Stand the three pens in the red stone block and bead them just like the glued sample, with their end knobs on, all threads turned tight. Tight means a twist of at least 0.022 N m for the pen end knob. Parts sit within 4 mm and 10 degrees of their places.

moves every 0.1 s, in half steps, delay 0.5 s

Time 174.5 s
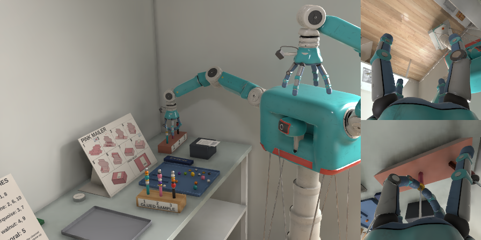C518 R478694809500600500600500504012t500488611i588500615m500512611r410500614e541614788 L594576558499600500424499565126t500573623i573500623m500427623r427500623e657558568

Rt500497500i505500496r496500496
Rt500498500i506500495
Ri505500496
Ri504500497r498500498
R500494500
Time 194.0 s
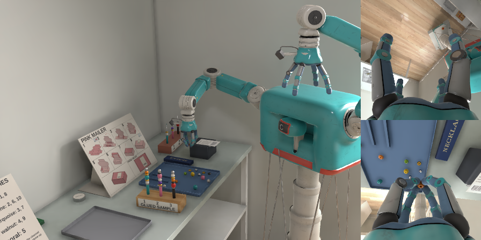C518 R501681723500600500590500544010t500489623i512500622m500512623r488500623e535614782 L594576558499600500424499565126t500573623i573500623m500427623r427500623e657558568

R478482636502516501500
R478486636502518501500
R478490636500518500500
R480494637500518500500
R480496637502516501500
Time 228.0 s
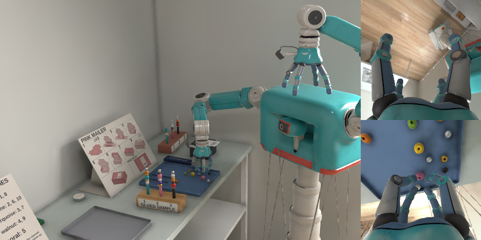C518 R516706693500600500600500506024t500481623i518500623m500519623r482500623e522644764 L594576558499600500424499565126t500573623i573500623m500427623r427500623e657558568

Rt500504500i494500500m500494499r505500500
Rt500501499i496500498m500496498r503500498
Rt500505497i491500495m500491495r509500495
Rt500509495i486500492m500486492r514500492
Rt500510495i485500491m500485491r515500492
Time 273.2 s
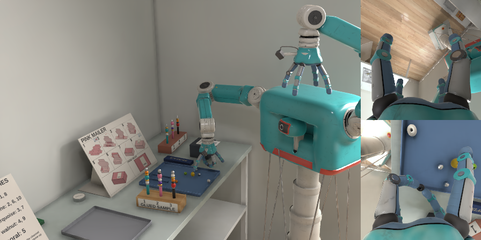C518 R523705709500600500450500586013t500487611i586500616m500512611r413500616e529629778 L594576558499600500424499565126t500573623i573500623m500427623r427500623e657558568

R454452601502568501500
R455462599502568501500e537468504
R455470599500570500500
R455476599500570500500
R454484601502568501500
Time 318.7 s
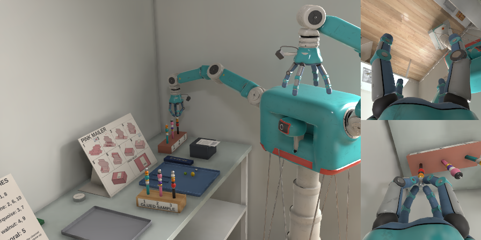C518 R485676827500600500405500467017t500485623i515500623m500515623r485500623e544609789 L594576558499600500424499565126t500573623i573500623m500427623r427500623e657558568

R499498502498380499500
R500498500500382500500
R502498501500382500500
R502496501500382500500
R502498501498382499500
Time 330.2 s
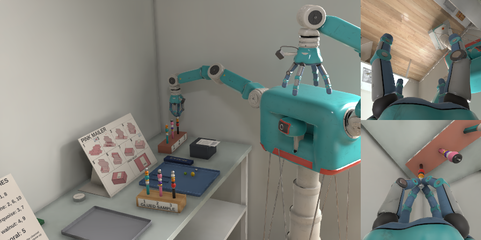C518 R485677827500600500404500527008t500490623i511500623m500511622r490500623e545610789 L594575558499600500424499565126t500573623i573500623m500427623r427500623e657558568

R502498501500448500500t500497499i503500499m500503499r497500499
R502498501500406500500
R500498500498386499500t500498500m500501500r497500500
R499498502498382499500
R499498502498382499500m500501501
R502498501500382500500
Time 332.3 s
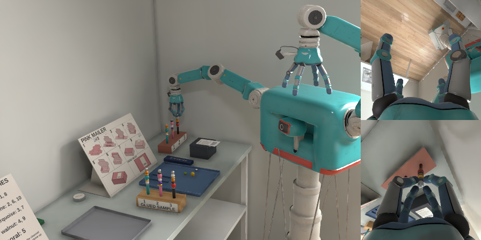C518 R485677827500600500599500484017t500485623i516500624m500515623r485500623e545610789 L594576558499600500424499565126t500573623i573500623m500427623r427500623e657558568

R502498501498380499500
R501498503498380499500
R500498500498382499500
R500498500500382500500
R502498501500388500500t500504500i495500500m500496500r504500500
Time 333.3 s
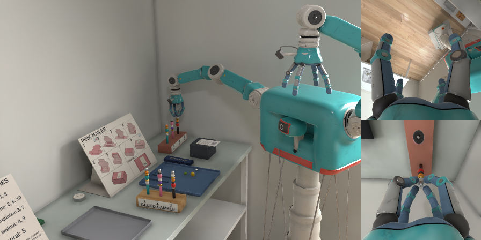C518 R485677827500600500455500589017t500485623i516500624m500515623r485500623e545610789 L594576558499600500424499565126t500573623i573500623m500427623r427500623e657558568

R500500500500620500500t500508495i487500492m500487492r512500492
R500498500500620500500t500510495i485500492m500486492r514500492
R502498501502620501500i486500492m500487493r513500493
R502498501502620501500t500509495
R502496501502622501500
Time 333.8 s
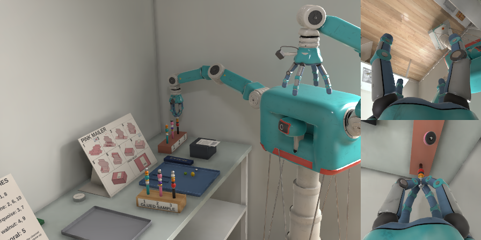C518 R485676827500600500454500589010t500489624i512500624m500512624r489500624e545610789 L594576558499600500424499565126t500573623i573500623m500427623r427500623e657558568

R499498502500622500500
R499498502500620500500
R500498500502620501500
R503498499502620501500
R502496501502620501500
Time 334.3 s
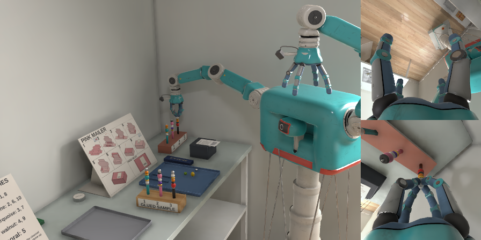C518 R485677827500600500560500580008t500490623i511500623m500511623r490500623e545610789 L594576558499600500424499565126t500573623i573500623m500427623r427500623e657558568

R501496503502620501500
R500498500500620500500
R500498500500620500500
R500498500502620501500
R502498501502622501500
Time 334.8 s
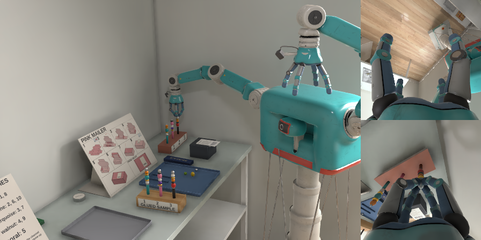C518 R485677827500600500598500481008t500490623i511500623m500511623r490500623e545610789 L594576558499600500424499565126t500573623i573500623m500427623r427500623e657558568

R502498501500622500500
R502498501500620500500
R500498500502620501500
R500496500502620501500
R500496500500620500500
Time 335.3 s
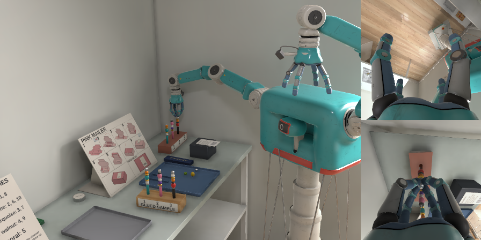C518 R485677827500600500526500404008t500490623i511500623m500511623r490500623e545610789 L594575558499600500424499565126t500573623i573500623m500427623r427500623e657558568

R502498501500620500500
R502498501500620500500
R502498501502612501500
R500498500502572501500
hold
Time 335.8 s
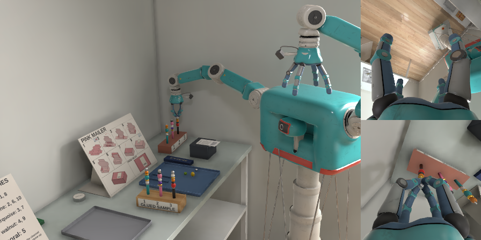C518 R485677827500600501425500434008t500490623i511500623m500511623r490500623e545610789 L594576558499600500424499565126t500573623i573500623m500427623r427500623e657558568

hold
Ri487499493m500487492r512499493
Rt500507496i490499495m500490494r509499495
Rt500502499i497500499m500497499r503500499
R502498501500496500500t500499500i501500500m500501500r499500500
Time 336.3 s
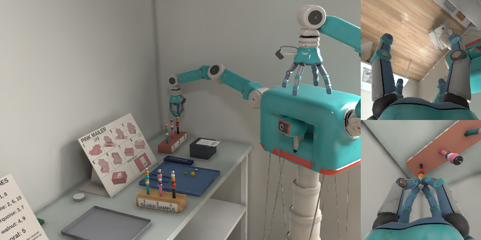C518 R485677827500600501403500525008t500490623i511500623m500511623r490500623e545610789 L594575558499600500424499565126t500573623i573500623m500427623r427500623e657558568

Rt500498500i502500500m500502500r498500500
R502498501500488500500t500497500i503500500m500503500r497500500
R500498500498448499500t500497500i503500500m500503500r497500500
R500498500498406499500
R500498500500388500500t500498500r498500500
R502496501500384500500
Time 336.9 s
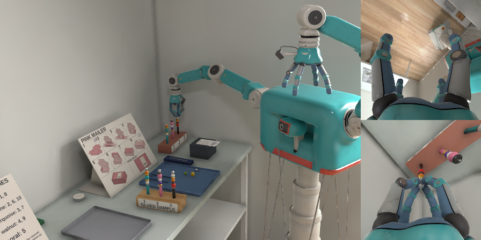C518 R485677827500600501403500525010t500488623i512500624m500512623r488500623e545610789 L594576558499600500424499565126t500573623i573500623m500427623r427500623e657558568

R502496501498382499500
R499498502498382499500
R499500502500382500500
R502498501500382500500
R502496501498382499500
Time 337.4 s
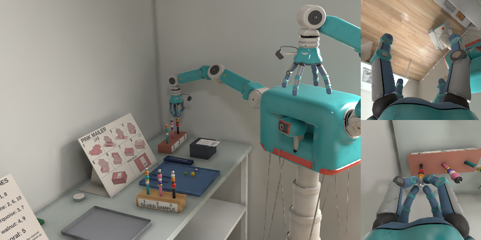C518 R485677827500600501409501458017t500485623i515500624m500515623r485500623e545610789 L594575558499600500424499565126t500573623i573500623m500427623r427500623e657558568

R500498500498384499500
R500500500500384500500
R502498501500382500500
R502496501498382499500
R500496500498382499500
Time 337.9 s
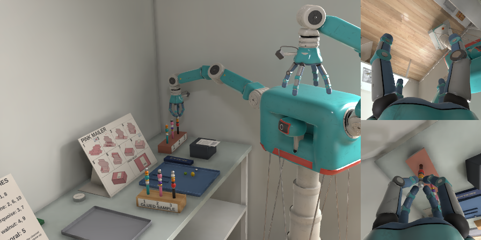C518 R485677827500600500496500400018t500484623i515500624m500515623r485500623e545610789 L594576558499600500424499565126t500573623i573500623m500427623r427500623e657558568

R500498500498382499500
R502498501500382500500
R502498501499384502500
R500498500497384501500
R500498500498382499500
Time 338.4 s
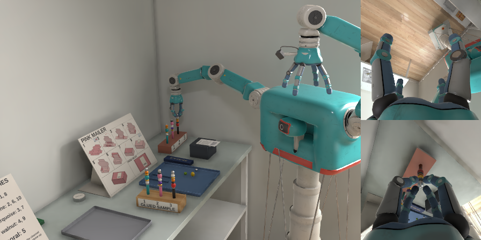C518 R485677827500600500587500450018t500484623i515500624m500515623r485500623e545610789 L594576558499600500424499565126t500573623i573500623m500427623r427500623e657558568

R500498500500382500500
R501498503500382500500
R502496501500390500500t500504500i494500500m500495500r504500500
R502498501498426499500t500505500r505500500
R500498500500472500500t500505500i493500499m500494500r505500500
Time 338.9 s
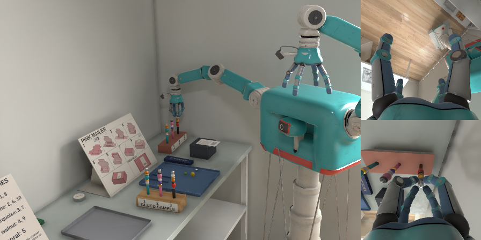C518 R485677827500600499584501554018t500484623i515500624m500515623r485500623e545610789 L594576558499600500424499565126t500573623i573500623m500427623r427500623e657558568

R500498500500536500500t500505500i493500499m500494500r506500500
R502498501500590500500t500502499i495500498m500496498r504500498
R502500501500616500500t500505496i490500494m500491494r509500494
R500500500500620500500t500509494i485500491m500486491r514500491
R500498500502620501500i485500491
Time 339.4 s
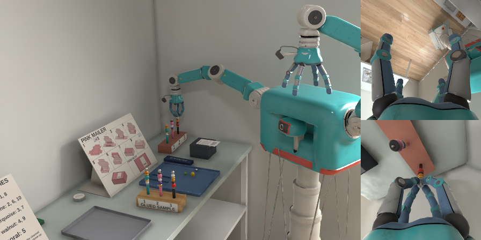C518 R485677827500600500513500599011t500488623i511500624m500512624r487500624e545610789 L594576558499600500424499565126t500573623i573500623m500427623r427500623e657558568

R502496501502620501500i486500492
R502496501502620501500
R500498500500620500500
R500498500500618500500
R502498501502618501500
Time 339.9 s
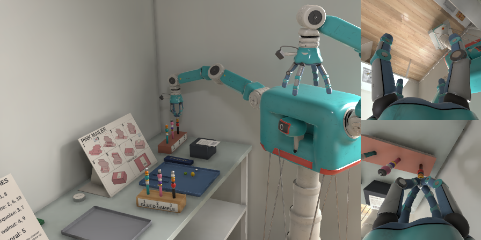C518 R485677827500600499584500554008t500489623i510500624m500510623r489500623e545611789 L594575558499600500424499565126t500573623i573500623m500427623r427500623e657558568

R502498501502620501500
R500498500500620500500
R499498502500620500500
R499498502502620501500
R502496501502620501500
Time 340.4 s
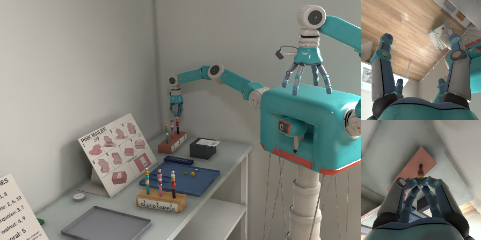C518 R485677827500600500586500449008t500489623i510500624m500510623r489500623e545610789 L594575558499600500424499565126t500573623i573500623m500427623r427500623e657558568

R500496500500620500500
R500498500500620500500
R500498500502620501500
R502498501502620501500
R501498503500620500500
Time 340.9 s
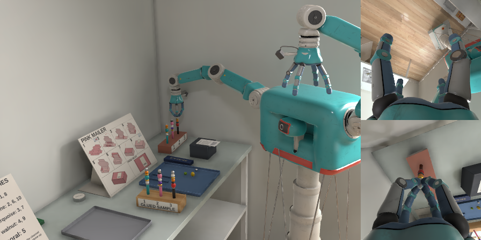C518 R485677827500600501492501400008t500489623i509500623m500510623r489500623e545610789 L594576558499600500424499565126t500573623i573500623m500427623r427500623e657558568

R501498503500620500500
R502498501502612501500
R502498501502572501500i487499492m499489494r513499493
hold
hold
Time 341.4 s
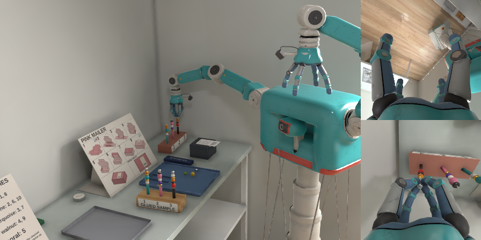C518 R485677827500600500407500463008t500489623i509500623m500510623r489500623e545610789 L594576558499600500424499565126t500573623i573500623m500427623r427500623e657558568

Ri488499493m499489494r514499492
Rt500507496i491499495m499492496r511499495
Rt500502499i497500499m500497499r504500499
Rt500499500i501500500m500501500r499500500
Rt500498500i502500500m500502500r498500500
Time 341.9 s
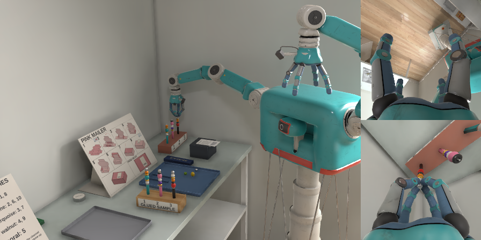C518 R485677827500600500404500526007t500489623i509500623m500509622r488500623e545610789 L594576558499600500424499565126t500573623i573500623m500427623r427500623e657558568

Rt500497500i503500500m500503500r497500500
Rt500497500i504500500m500504500r496500500
hold
R500496500i504500500m500504500r499500500
hold
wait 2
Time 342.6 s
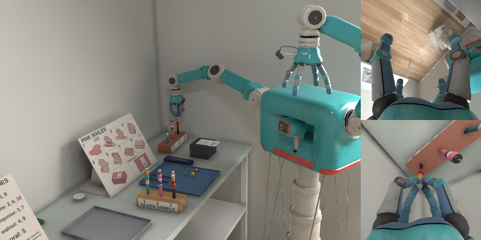C518 R485677827500600501404500526012t500486623i511500623m500511623r486500624e545610789 L594576558499600500424499565126t500573623i573500623m500427623r427500623e657558568

R502492501i501500500
R500482500
R501460498500498500500
R503442492500494500500t500505500i496500500m500497501r505500500
R506450475500480500500t500506500i495500500m500496501r506500500
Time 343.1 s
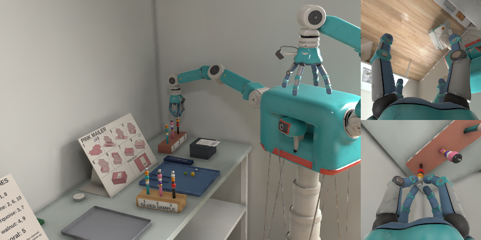C518 R485677827500600500404500526019t500484623i516500623m500516623r484500624e545610789 L594576558499600500424499565126t500573623i573500623m500427623r427500623e657558568

R512472458500462500500t500506500i495500500m500495500r506500500
R515488442498448499500t500502499i498500499m500497499r503500499
R517494430498438499500t500505497i492500496m500492496r508500496
R518498426498434499500t500501500i497500500m500497500r502500500
R517498428498432499500t500503499i496500498m500496498r505500498
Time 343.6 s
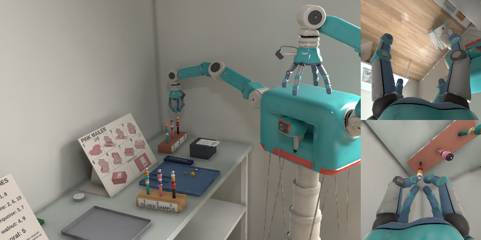C518 R485668826500600501403500523016t500486624i515500623m500515623r485500624e546606788 L594575558499600500424499565126t500573623i573500623m500427623r427500623e657558568

R516498434500432500500i498500499
R515498435499432502500t500500501i500500501m500500501r499500501
R514498437498432499500t500499501r498500501
R514498439498432499500
R512500443498432499500
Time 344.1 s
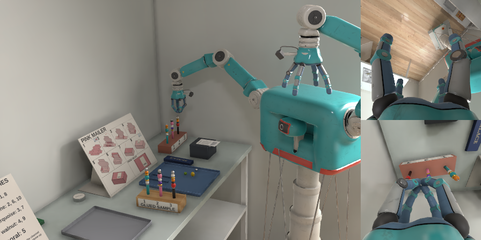C518 R489666808500600500405501470005t500491623i509500622m500509622r492500623e551589783 L594576558499600500424499565126t500573623i573500623m500427623r427500623e657558568

R512500443498432499500e515494505
R513502441500432500500
R515504442500432500500
R515506442498432499500
R513508441498432499500
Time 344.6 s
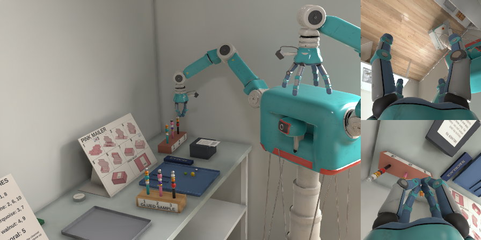C518 R492666791500600500442500418006t500491623i509500623m500510624r491500623e556581780 L594576558499600500424499565126t500573623i573500623m500427623r427500623e657558568

R513510441500432500500
R513514441500432500500
R513516441498432499500
R514518444498434499500
R514522444498434499500
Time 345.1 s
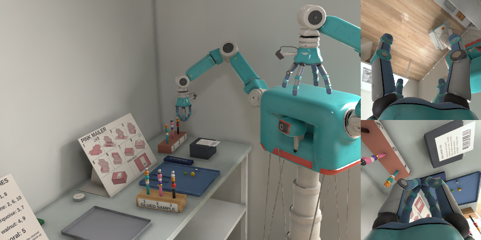C518 R496667775500600500503500400006t500491623i509500623m500509624r491500623e559580781 L594576558499600500424499565126t500573623i573500623m500427623r427500623e657558568

R513524441498432499500
R513528441499432502500
R515532442499432502500
R517536436498432499500
R516544432498432499500
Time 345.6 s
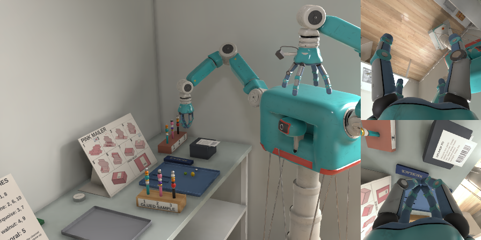C518 R499672759500600500562500421006t500491623i509500623m500509624r491500623e558582782 L594576558499600500424499565126t500573623i573500623m500427623r427500623e657558568

R517558423500434500500
R520568414500434500500
R521572412500440500500e439632493
R519570418499450502500e448622479
R514552437497464501500e464590475 Le501498503
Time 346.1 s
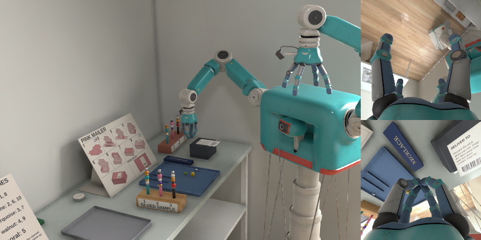C518 R503682742500600500597500474006t500491623i509500623m500509624r491500623e551592785 L594575558499600500424499565126t500573623i573500623m500427623r427500623e657558568

R510532463498478499500e480554483
R505512485
R504504495500498500500
hold
hold
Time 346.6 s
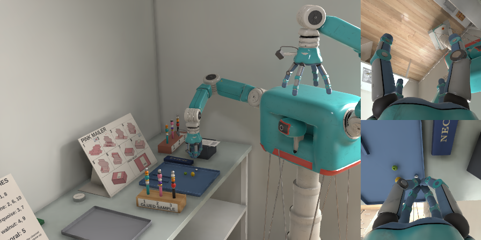C518 R507701720500600500596500528006t500491623i509500623m500509624r491500623e536623784 L594576558499600500424499565126t500573623i573500623m500427623r427500623e656558568

hold
hold
hold
R504514501
R504530501
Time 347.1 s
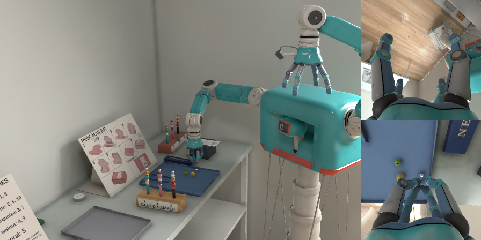C518 R508703717500600500594500535006t500491623i509500623m500509624r491500623e533630782 L594576558499600500424499565126t500573623i573500623m500427623r427500623e657558568

R504538501
R502534501
R501522498
R498510493
R496502488
R494498487
R497498491
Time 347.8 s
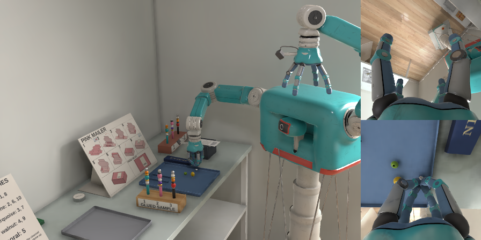C518 R508709717500600500594500534006t500491623i509500623m500509624r491500623e533634782 L594576558499600500424499565126t500573623i573500623m500427623r427500623e657558568

hold
hold
Rm500500499
Rt500496500i504500500m500504499r497500500
R501496503t500494500i508500499m500508499r494500500
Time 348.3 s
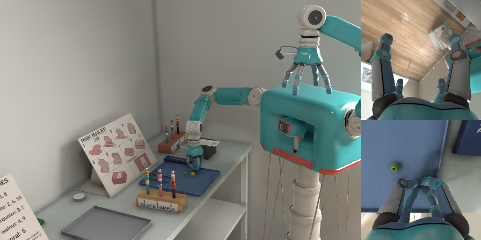C518 R507712715500600500594500534006t500491623i509500623m500509624r491500623e532638780 L594576558499600500424499565126t500573623i573500623m500427623r427500623e657558568

R501492503m500507500
R500492500i504500500m500504501
R500494500
R500496500
hold
